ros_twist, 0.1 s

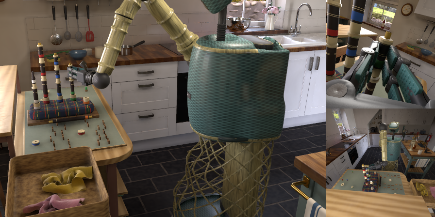R 767 -267 240, 60 -80 0, -80 -60 0, 17. Base. Camera 724 1599 741, -22 -91 -36, -97 23 1

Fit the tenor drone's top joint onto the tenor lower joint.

twist: {linear: {x: -0.001, y: 0.000, z: -0.044}, angular: {x: 0.00, y: 0.00, z: 0.00}}
gripper: {position: 0.000}
cmd_vel: {linear: {x: 0.000, y: 0.000}, angular: {z: 0.00}}
